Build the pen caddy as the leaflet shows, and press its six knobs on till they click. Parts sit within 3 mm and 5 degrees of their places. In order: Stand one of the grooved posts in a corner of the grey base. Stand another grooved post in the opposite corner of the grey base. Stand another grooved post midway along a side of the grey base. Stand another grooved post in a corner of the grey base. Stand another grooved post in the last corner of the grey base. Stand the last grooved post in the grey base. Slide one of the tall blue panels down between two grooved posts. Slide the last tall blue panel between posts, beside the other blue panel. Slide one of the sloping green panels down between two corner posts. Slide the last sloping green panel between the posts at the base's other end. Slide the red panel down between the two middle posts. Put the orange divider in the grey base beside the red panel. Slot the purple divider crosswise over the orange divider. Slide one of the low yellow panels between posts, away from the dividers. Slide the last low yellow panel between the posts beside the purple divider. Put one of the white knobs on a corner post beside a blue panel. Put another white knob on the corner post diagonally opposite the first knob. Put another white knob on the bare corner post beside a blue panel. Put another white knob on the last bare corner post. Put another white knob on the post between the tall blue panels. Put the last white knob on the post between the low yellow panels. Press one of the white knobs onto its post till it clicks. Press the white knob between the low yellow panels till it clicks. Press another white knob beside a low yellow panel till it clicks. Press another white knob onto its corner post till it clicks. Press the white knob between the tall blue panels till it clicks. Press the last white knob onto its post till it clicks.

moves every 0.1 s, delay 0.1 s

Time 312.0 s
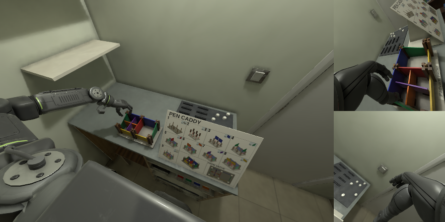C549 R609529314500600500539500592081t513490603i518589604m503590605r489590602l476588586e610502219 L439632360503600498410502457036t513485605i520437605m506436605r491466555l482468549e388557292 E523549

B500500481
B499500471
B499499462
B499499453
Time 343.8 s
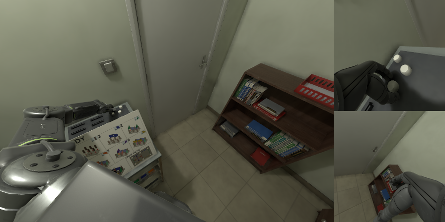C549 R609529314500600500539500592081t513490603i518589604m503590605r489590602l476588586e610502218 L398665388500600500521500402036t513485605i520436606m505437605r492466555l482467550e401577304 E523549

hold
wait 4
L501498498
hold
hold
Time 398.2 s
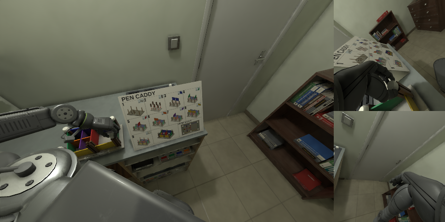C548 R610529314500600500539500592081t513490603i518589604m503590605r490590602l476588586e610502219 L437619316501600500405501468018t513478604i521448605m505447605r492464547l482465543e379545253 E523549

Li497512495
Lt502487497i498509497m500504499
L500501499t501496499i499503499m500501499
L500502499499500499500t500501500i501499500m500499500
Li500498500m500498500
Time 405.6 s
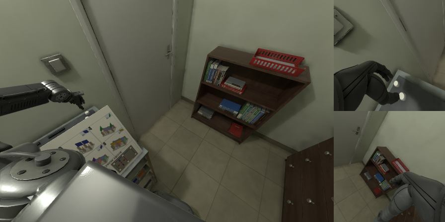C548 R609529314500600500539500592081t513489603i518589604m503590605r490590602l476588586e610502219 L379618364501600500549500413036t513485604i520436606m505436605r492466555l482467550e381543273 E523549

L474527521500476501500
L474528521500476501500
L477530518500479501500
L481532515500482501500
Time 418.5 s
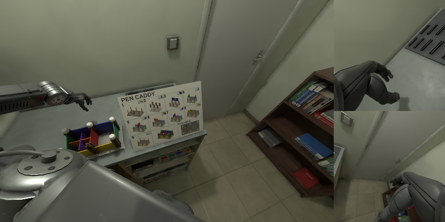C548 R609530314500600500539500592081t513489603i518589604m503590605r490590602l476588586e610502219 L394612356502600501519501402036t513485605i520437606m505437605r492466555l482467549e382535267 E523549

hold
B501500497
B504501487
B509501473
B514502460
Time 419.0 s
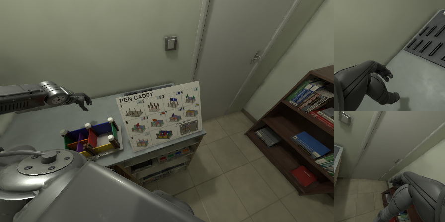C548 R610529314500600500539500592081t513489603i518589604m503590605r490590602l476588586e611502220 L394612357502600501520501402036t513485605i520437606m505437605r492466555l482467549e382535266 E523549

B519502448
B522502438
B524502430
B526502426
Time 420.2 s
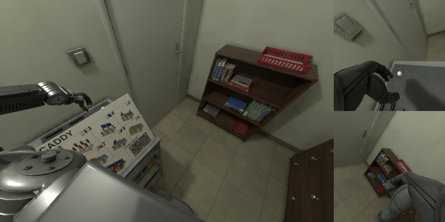C549 R609530314500600500539500592081t513489603i518589604m503590605r490590602l476588586e610502219 L393612356501600501520501402036t513485605i520437606m505437605r492466555l482467549e381535264 E523549

hold
hold
hold
hold
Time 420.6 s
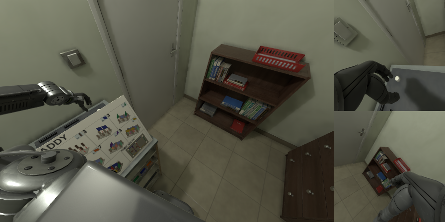C548 R609529314500600500539500592081t513489603i518589604m503590605r490590602l476588586e610502219 L393612356502600501520501402036t513485605i520437606m505437605r492466555l482467549e382535267 E523549

hold
hold
hold
hold
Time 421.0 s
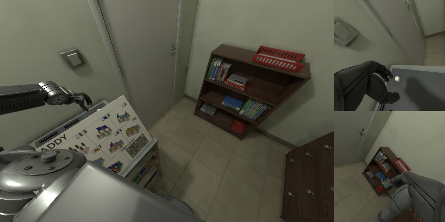C549 R609530314500600500539500592081t513489603i518589604m503590605r490590602l476588586e610502219 L394612356501600501520501402036t513485605i520437606m505437605r492466555l482467549e382535267 E523549

L498503503500503500500
L496508509500506500500
L493515518500511500500
L490521525500516501500
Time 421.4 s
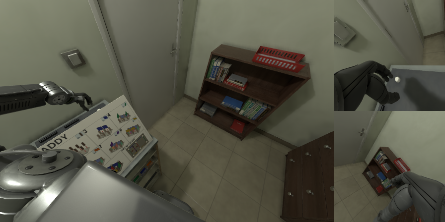C548 R609530314500600500539500592081t513489603i518589604m503590605r490590602l476588586e610502219 L393614358502600501516501401036t513485605i520437606m505437605r492466555l482467549e382536269 E523549

L487525530500519501500
L486527533500521501500
L485528534501522501500
L486529534501522501500
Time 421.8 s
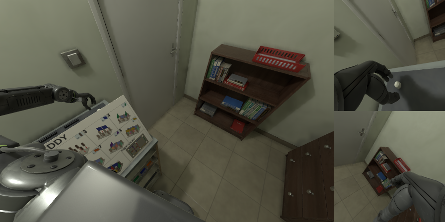C549 R609530314500600500539500592081t513489603i518589604m503590605r490590602l476588586e610502219 L389622368501600499495499400036t513485605i520437606m505437605r492466555l482467549e383543277 E523549

L488530530501519501500
L492531524501515501500
L495529514
L498524506
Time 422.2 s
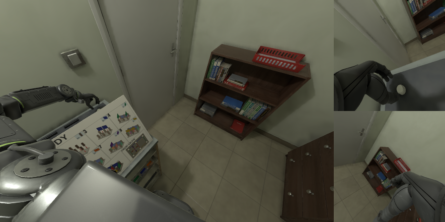C549 R609530314500600500539500592081t513489603i518589604m503590605r490590602l476588586e610502219 L385633377501600499475500403036t513485605i520437606m505437605r492466555l482467549e387555289 E523549

L499515500501502501500
L500507498
hold
hold
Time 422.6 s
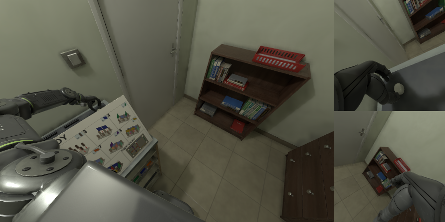C549 R609530314500600500539500592081t513489603i518589604m503590605r490590602l476588586e610502219 L384638378500600500472500404036t513485605i520437606m505437605r492466555l482467549e389559293 E523549

hold
L500504500
L500509500500499501500
L500515499
L501517499
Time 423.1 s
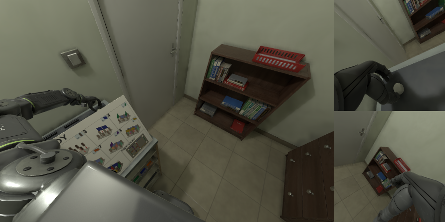C549 R609530314500600500539500592081t513489603i518589604m503590605r490590602l476588586e610502219 L384639379500600500472500404036t513485605i520437606m505437605r492466555l482467549e389560293 E523549

L501515499
L500511499
hold
hold
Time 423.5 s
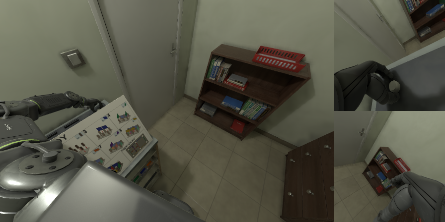C549 R609530314500600500539500592081t513489603i518589604m503590605r490590602l476588586e610502219 L384645379500600500473500404036t513485605i520437606m505437605r492466555l482467549e390562295 E523549

L501500498
hold
hold
hold
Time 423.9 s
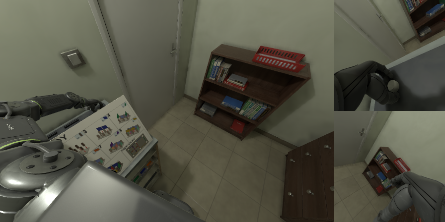C549 R609530314500600500539500592081t513489603i518589604m503590605r490590602l476588586e610502219 L384645379499600500473500404036t513485605i520437606m505437605r492466555l482467549e391563295 E523549

L500499499t500494500i500506500m500504501
Lm500504501
Li500507500m500505500
Lt500495500i500507500m501506500
Lt500495500i500507500m501506500
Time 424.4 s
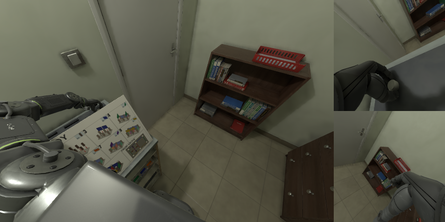C549 R609530314500600500539500592081t513489603i518589604m503590605r490590602l476588586e610502219 L384646379499600500473500404026t513480605i520442606m505441606r492466555l482467549e391563295 E523549

Li500507500m500506500
Lt500500499i499502499m500506499
L501498499t500495499i499505499m500503499
L501490498t501487497i498507498m500504498r500500499l501500499
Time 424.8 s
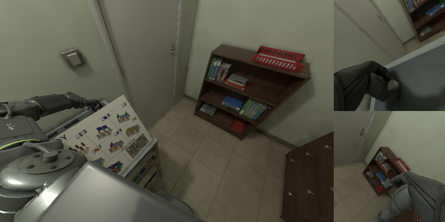C549 R609530314500600500539500592081t513489603i518589604m503590605r490590602l476588586e610502219 L384645379499600500473500404020t513480605i521447607m505447606r492466555l482467549e391563295 E523549

L503478496500502500500t502480494i499510497m499506497r500500497l501500498
L509465489500505500500t501484496i499508497m499505498
L518457480500510500500i499509497l500500498
L529455469500515500500i498510497m500505498r500500498l500500498
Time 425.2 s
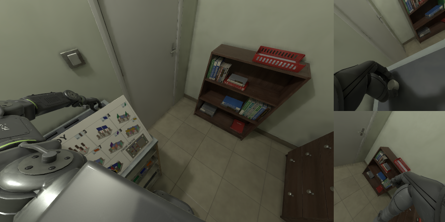C549 R609530314500600500539500592081t513489603i518589604m503590605r490590602l476588586e610502218 L385640378499600500471500404018t512478604i521447606m505447605r492466553l482467548e389560293 E523549

L537457459500520500500t502483495m500506497r500500498
L542459454500523499500t503482494i498512496m500507496r500500498l500499498
L544460452499524499500t503481494m500508497r500500498
L544462453499524499500m500507497r500500498l500499498
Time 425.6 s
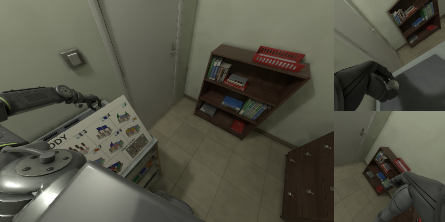C548 R609530314500600500539500592081t513489603i518589604m503590605r490590602l476588586e610502219 L395626367499600501453500412018t512478604i521447606m505447605r492466551l482467546e383548282 E523549

L542464455499523499500i497512496r500500498e494481467
L535470462499519499500
L526477471499514499500
L516487482499509499500r500499499l500499499
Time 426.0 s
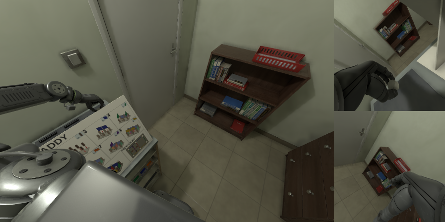C548 R609530314500600500539500592081t513489603i518589604m503590605r490590602l476588586e610502219 L409615353499600500433500426017t512477604i521447606m505447605r492466549l482466544e381541270 E523549

hold
Lt502484495i498511496m500506498r500499499
Lt502486497i498510497m500504499r500499499
hold
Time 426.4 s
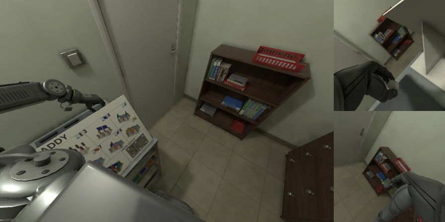C548 R609530314500600500539500592081t513489603i518589604m503590605r490590602l476588586e610502219 L412612349499600500427499431018t512478604i521447606m505448605r492465548l482465543e381539268 E523549

Lt502486496i498509497
Lr500499499 B499500503
B495501511
B489502524
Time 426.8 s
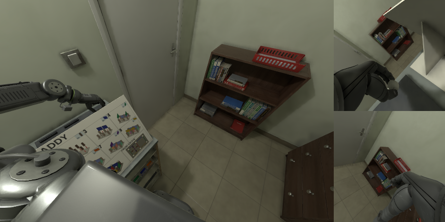C549 R609530314500600500539500592081t513489603i518589604m503590605r490590602l476588586e610502219 L413612349500600500427499431018t512478605i520447606m506447605r492465547l482465543e381539268 E523549

B484503536
B479504548
L498499497501500500500 B474504558
L499499498 B471504566
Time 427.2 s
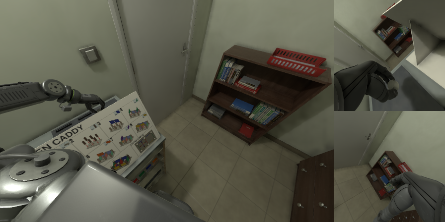C549 R609530313500600500539500592081t513489603i518589604m503590605r490590602l476588586e610502218 L412612348500600499427499431018t512478604i520447606m506447605r492464547l482465543e380539267 E523549

B468504572
B466505576
B465505578
B466505578
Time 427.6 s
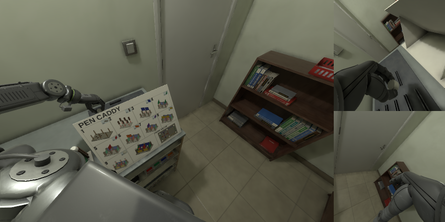C549 R609530314500600500539500592081t513490603i518589604m503590605r490590602l476588586e610502218 L412612349500600500427500431018t512478604i520447606m506447605r492464547l482465543e381539267 E523549

B467505576
B469504571
B471504564
B475504556
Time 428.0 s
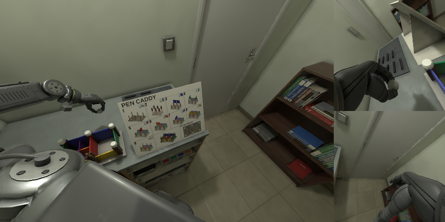C548 R610529314500600500539500592081t513489603i518589604m503590605r490590602l476588586e611502219 L413612349500600500427500431018t512478604i520447606m506447605r492464547l482465543e382539268 E523549

B480504546
B485502535
B490502523
B495501510
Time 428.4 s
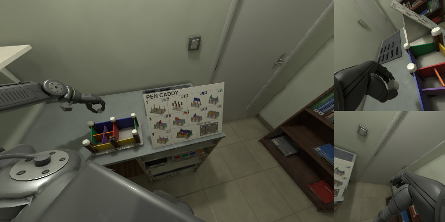C548 R610529314500600500539500592081t513489603i518589604m503590605r490590602l476588586e611502220 L413612349500600500427500431018t512478604i520447606m506447605r492464547l482465543e382539268 E523549

hold
hold
hold
hold
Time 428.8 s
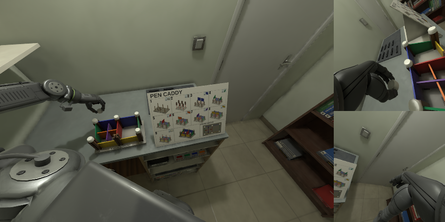C548 R610530314500600500539500592081t513490603i518589604m503590605r490590602l476588586e610502219 L413612349500600500427500431018t512478604i520447606m506447605r492464547l482465543e381539268 E523549

hold
Lt503486497i498510497m499505498
hold
hold
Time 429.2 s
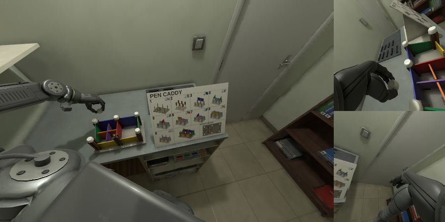C548 R609529314500600500539500592081t513489603i518589604m503590605r490590602l476588586e610502219 L413612349500600500427500431018t512478604i520447606m505447605r492464547l482465543e381539268 E523549

L507499492500503500500
L513498483500507500500
L523496471500513500500
L531496461500518500500
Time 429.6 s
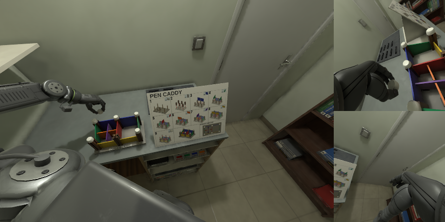C549 R609530314500600500539500592081t513489603i518589604m503590605r490590602l476588586e610502219 L414612347500600500425500434018t513478605i520447606m505448605r492464547l482465543e381539266 E523549

L538495454500522500500
L542495450500524500500t501484495i499511496
L543495449500525499500t501482494i499512496m500506498
L542497450499524499500t501480494i498513496
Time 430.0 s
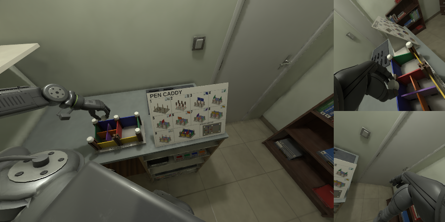C548 R609530314500600500539500592081t513489603i518589604m503590605r490590602l476588586e610502219 L425610334499600501413499451018t513478605i520447606m505448605r492464547l482465543e381537261 E523549

L536504457499521499500m500507497
L528512466499516499500t502481494
L517518478499510500500
L508520489t502484495i498512496m500505498
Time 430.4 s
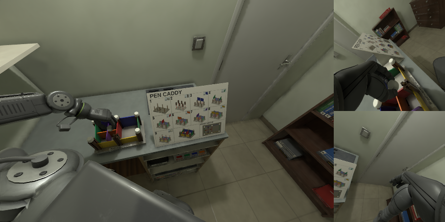C548 R609530314500600500539500592081t513489603i518589604m503590605r490590602l476588586e610502219 L437611320500600500404500474017t512477605i520447606m505448605r492464547l482465543e381536259 E523549

L503515495500502500500t502487496i498510496m500504498
hold
L500502499t502486496i498510497
Li499509497m500503499
